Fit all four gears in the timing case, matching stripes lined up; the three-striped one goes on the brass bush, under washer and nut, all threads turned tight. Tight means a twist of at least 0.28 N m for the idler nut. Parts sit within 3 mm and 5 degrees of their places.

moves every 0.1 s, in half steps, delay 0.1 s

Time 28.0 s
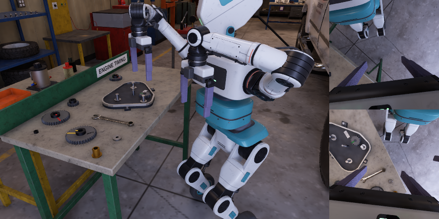C528 R476593502500600500552500414128e487538576 L530607449501600501552500415128e588552403

hold
R500496500 L500496500
R500486500e500486500 L500486500e500486500
R500470500e500468500 L500470500e500468500
R500458500e500458500 L500458500e500458500
R500450500e501456499 L500450500e499456501
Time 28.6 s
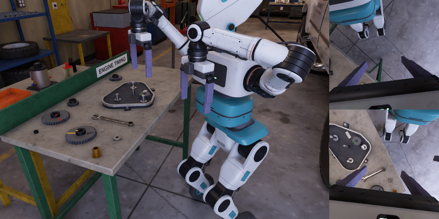C528 R476588502500600500552500414128e487535575 L530602449500600501552500415128e588549403

R500452500e501458499 L500452500e499456501
R500454500e501458499 L500456500e500458500
R500458500e500460500 L500460500e500460500
R500462500e500460500 L500462500e500460500
R500462500e500460500 L500460500e500460500
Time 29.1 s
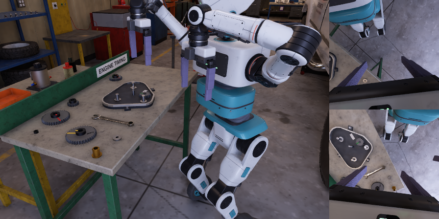C528 R476575502500600500552500414128e488523575 L530589449500600501552500414128e588537404

R500460500e500460500 L500460500e500460500
R500460500e500460500 L500460500e500460500
R500462500e500460500 L500462500e500460500
R500468500e499462501 L500466500e499462499
R500478500e497468503 L500478500e500470497
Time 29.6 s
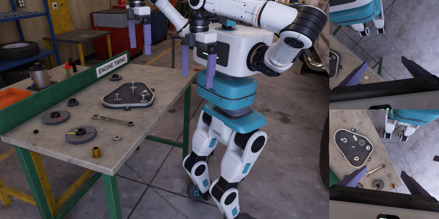C528 R476564502500600500552500414128e488512575 L530578449501600501552500414128e588526404

R500492500
hold
hold
L500498500
hold
B501500502
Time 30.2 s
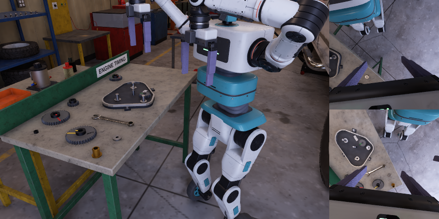C528 R476562502500600500552500414128e487508576 L530576449501600501552500415128e588522403

B505500509
B512500522
B521501536
R498502496 B528501548
B533502558
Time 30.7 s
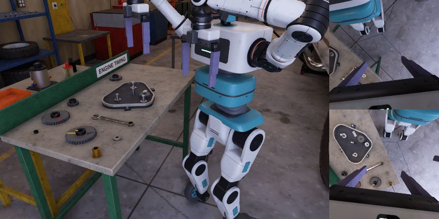C528 R473562493500600500557500418128e480508567 L531576444500600500557500418128e591522401

R500500497 L501500499 B537502565
B539502570
B540503572
B540503571
B539503568
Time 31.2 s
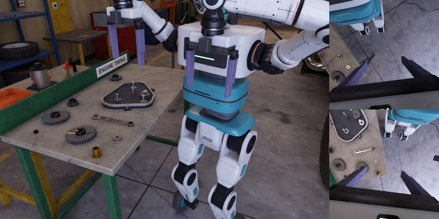C528 R469562453500600500576500435128e457508526 L537576420500600501576500435128e606522394

B535502562
B530501553
B523501543
B516501530
B509500516
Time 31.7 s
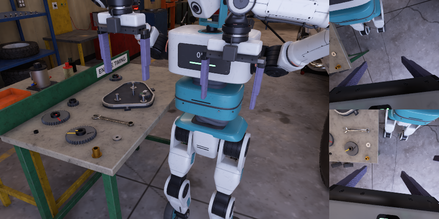C528 R473562418500600500588500453128e446508487 L547576401500600501588500453128e621522391

R499498504 L499500501 B503500503
B500500490
B499500478
B500500467
R497502500 L497500500 B500500457
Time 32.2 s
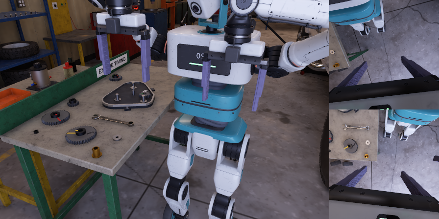C528 R472562417500600500588500453128e444508486 L546576399500600501588500453128e619522389

B500500448
L499498501 B500500440
R500498503 B501500433
B501500428
B500500425
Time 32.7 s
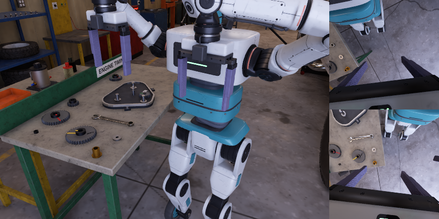C528 R458562436500600500576500436128e445508509 L526576403500600501577500436128e596522377

L499500501 B500500424
R501500501 B500500425
B500500427
B500500432
B500500438
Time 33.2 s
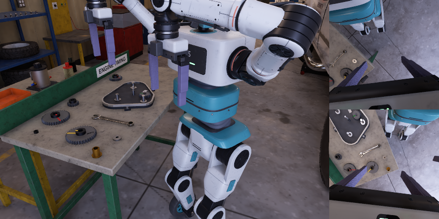C528 R446562465500600500555500416128e455508539 L502576414501600501555500416128e561522370

B500500446
L501500499 B500500455
B500500465
R500500497 B500500475
L501500499 B500500487
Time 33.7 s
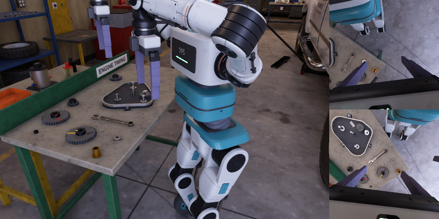C528 R443562487500600500537500407128e466508557 L487576426501600500538500407128e537522371

R500500497
hold
hold
L500500500
hold
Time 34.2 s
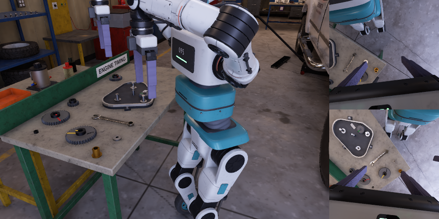C528 R443562489500600500535500406128e467508559 L486576427501600500535500406128e535522371

hold
R498518484500500500460 L502516486500496500500
R495538468500500500460 L508536469499492501500
R493560449500500500460 L511556450499488501500
R491574437 L514570439500484500500
R490582430500500500460e478518438 L515578432500482500500e547550462
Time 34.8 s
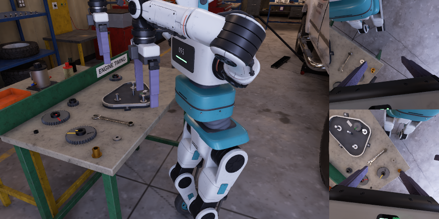C528 R442570482500600500535500406109e464510554 L488584420500600500541500409128e538527366

R489582427499500501466 L516580430500482500500e551550466
R491582428499500501500 L516578430500482500500e553550470
R491584428 L517578433500482500500
R489584427 L515576435499482501500
R491584428 L515570437499482501500
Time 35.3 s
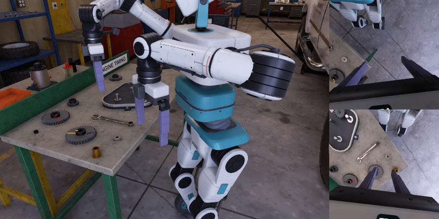C528 R439593463500600501535501406054e458517534 L492606402500600500556500417128e552541357

R490584430 L513554452499486499500
R490582430e497552425 L506538467499492499500
R488580431e504554426 L502518483
R490574435e507558432
R493560449 L500500500
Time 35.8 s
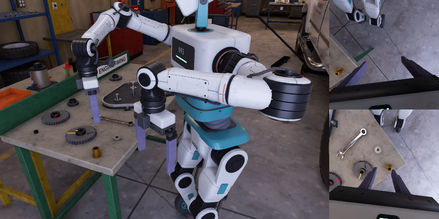C528 R436616443500600501535501406054e455532513 L494619390500600500564500423128e560550354

R495540465
R495518482
hold
hold
R499500501
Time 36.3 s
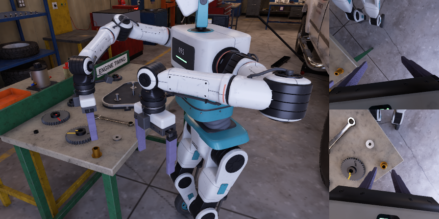C528 R434626435500600500535500406054e457541504 L494619390500600500564500423128e560550354

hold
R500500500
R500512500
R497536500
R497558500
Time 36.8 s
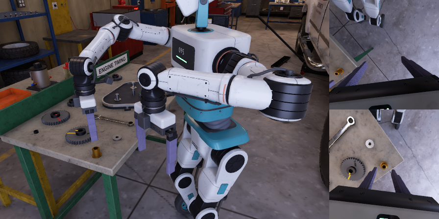C528 R434628435500600500535500406054e456541504 L494619390500600500564500423128e560550354

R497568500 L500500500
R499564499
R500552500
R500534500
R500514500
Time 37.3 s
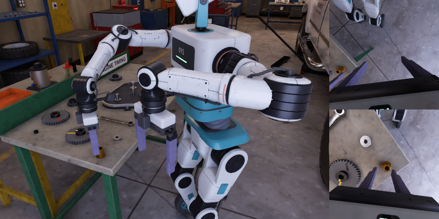C528 R434644435500600500535500406054e455551502 L494619390500600500564500423128e560550354

R500504500
hold
hold
R500476500
R504454498500498500500
R521442498500492500500
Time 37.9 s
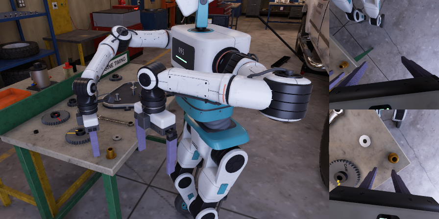C528 R434643435500600500535500406054e455551502 L494619390500600500564500423128e560550354

R541446497500484500500
R561474494500476500500
R571508492500470500500
R549534494501480499500
R516544498
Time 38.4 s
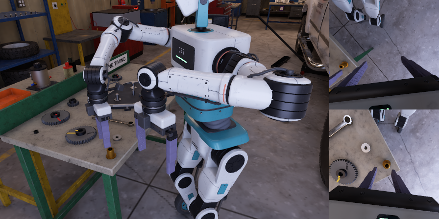C528 R446635433499600500551500414054e456543504 L494619390500600500564500423128e560550354

R501546501
R500540500
R500524500
hold
hold
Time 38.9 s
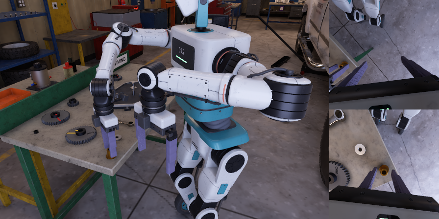C528 R448645433500600500553500415054e456548502 L494619390500600500564500423128e560550354

R500500500500498500460
R500500500500498500460
R500500500500500500460
hold
R500500500500500500460
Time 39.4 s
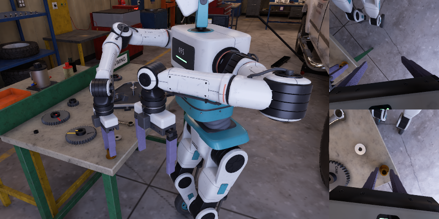C528 R448645433500600500554500416031e456548502 L494619390500600500564500423128e560550354

R500500500500500500490
R500496500500500500490
R500478500500500500490
R500454500
R500428500e507454510
R500412506
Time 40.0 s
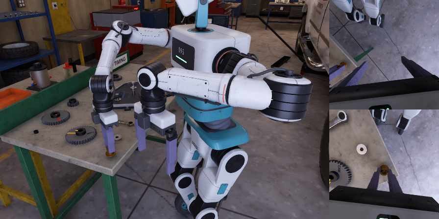C528 R448640433500600500554500416027e456546503 L494619390500600500564500423128e560550354

R501418537500506500500
R502440571500510500500
R504468598499514499500
R505492614501518499500e482456601
R503502622501518499500e489462602
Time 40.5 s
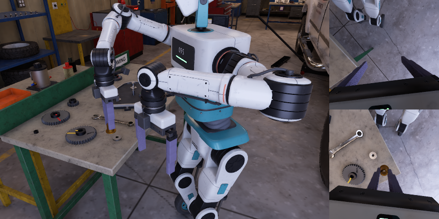C528 R449622447499600499548499412027e454530519 L494619390500600500564500423128e560550354

R503502622501518499500e494470605
R505502623501518499500e502478606
R505500623501518499500e509482607
R505500623501518499500e510498614
R505502620501518499500e505532629
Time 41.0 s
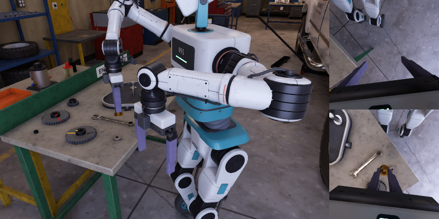C528 R451622480500600499532499405027e454522549 L494619390500600500564500423128e560550354

R505502620503518500500e508558637
R502502623503518500500e525564637
R503502624503518500500e543572637
R505502623501518499500e562580633
R503502622501518499500e577586620
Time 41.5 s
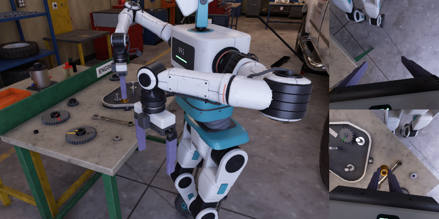C528 R453623514500600499516499401027e461536587 L494619390500600500564500423128e560550354

R502502623503518500500e591590605
R503502624504518501500
R503502624503518500500
R503502622503518497500
R503502613504518498500
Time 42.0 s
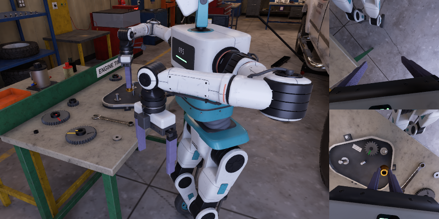C528 R454623547499600498498498400027e489563615 L494619390500600500564500423128e560550354

R501502592504514498500
R502500568503510500500
R501500537e527506503
hold
hold
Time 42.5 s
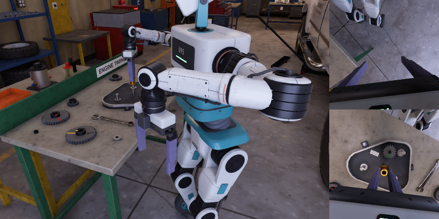C528 R456623568499600499487499401027e508576619 L494619390500600500564500423128e560550354

hold
R500514503
R500530503501500499500
R500534503
R500532500
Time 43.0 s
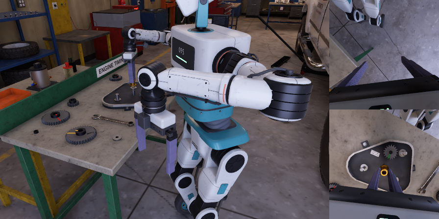C528 R455627569500600500487500401027e508575619 L494619390500600500564500423128e560550354

R500532500
R500532500
R500532500e506508500
R500532500
R500530500
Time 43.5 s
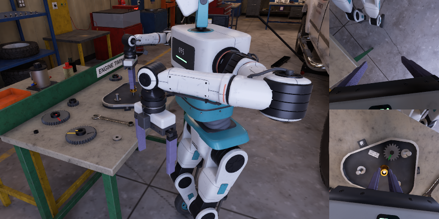C528 R455636568501600500487500401027e510576620 L494619390500600500564500423128e560550354

R499526501
R499516501
hold
hold
R499502501500500500540
R499502501500500500540
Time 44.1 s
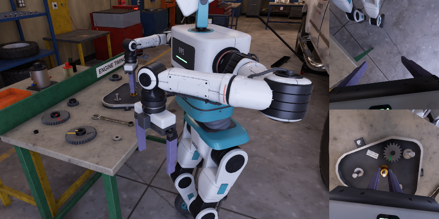C528 R456641568500600500487500401027e510575620 L494619390500600500564500423128e560550354

R499502501500500500540
R499502501500500500540
R499502501500500500538
hold
R501500499
hold
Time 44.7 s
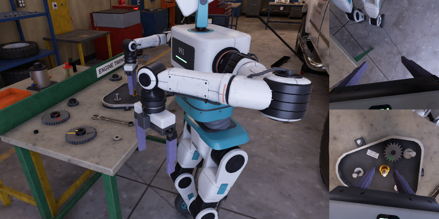C528 R455642569500600500487500401068e510575620 L494619390500600500564500423128e560550354

R500486500
R500458500
R495436509500508500500
R485424524500522500500
R472442550500544500500
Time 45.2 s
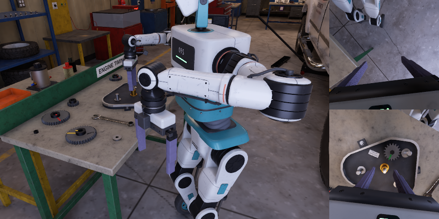C528 R455633569500600500485500401068e510575620 L494619390500600500564500423128e560550354

R457478578500566500500
R447502593500580500500
R443510598500586500500
R443510601501586499500e492494500
R443510601503586500500e480494498
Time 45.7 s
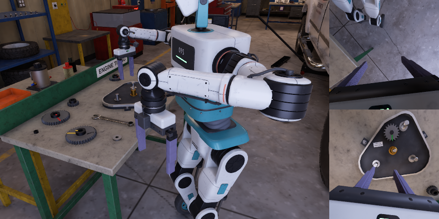C528 R444627590500600499430500429068e511574620 L494619390500600500564500423128e560550354

R442510599503586500500e473492497
R442510599501586501500e466486495
R443510601503586503500e466480495
R443512601504586501500e456472491
R443510598503584500500e446470485
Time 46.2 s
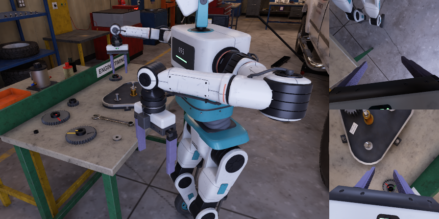C528 R429629618501600499400501503068e503571619 L494619390500600500564500423128e560550354

R443510595504582501500
R453508582504570501500
R466506562504550501500
R477504539503530503500
R489502517
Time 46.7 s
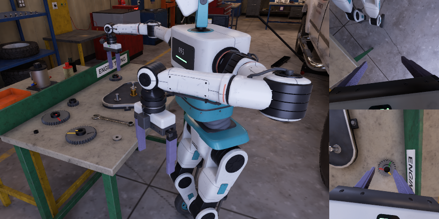C528 R416631640501600499424501565068e486562613 L494619390500600500564500423128e560550354

hold
R499500501
hold
hold
R501518501501502499500
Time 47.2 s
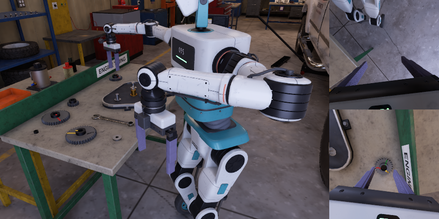C528 R415632643500600500428500569068e484561613 L494619390500600500564500423128e560550354

R503538503
R501548501
R501548501
R500542500
R500534500
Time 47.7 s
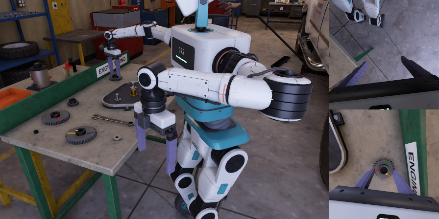C528 R416642643501600501429500570068e483562612 L494619390500600500564500423128e560550354

R500518500
R500506500
hold
hold
R500498500500500500460
R500498500500500500460
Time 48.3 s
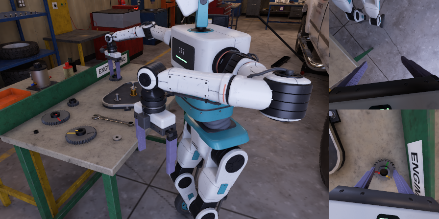C528 R416646643501600501428500570068e482563611 L494619390500600500564500423128e560550354

R500500500500500500460
hold
R500500500500500500460
R500500500501500501490
R500496500501500501490
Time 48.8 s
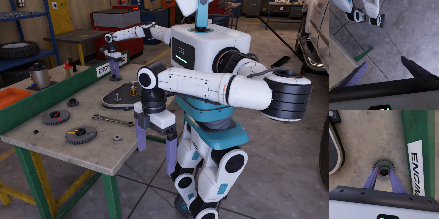C528 R416646643501600501428500570042e482563611 L494619390500600500564500423128e560550354

R500480500500500500490
R499454499
R499426499
R501406493499496501500
R513410471499478501500
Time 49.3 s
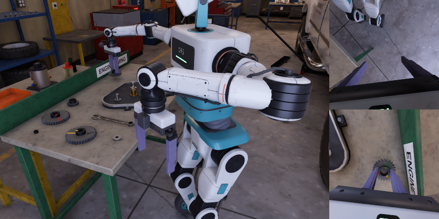C528 R416635643501600501428500570042e484562613 L494619390500600500564499423128e560550354

R527430448500458500500
R542460427500438500500
R550486409499424499500
R554498402499418499500
R554498399499416499500e546530510
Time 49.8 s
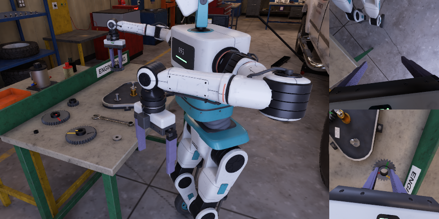C528 R425623625500600502403499524042e498567618 L494619390500600500564499423128e560550354

R555498401499416499500e538530506
R554498399497416497500e530522503
R555500401498418496500
R554500399499418499500
R555498401499416499500
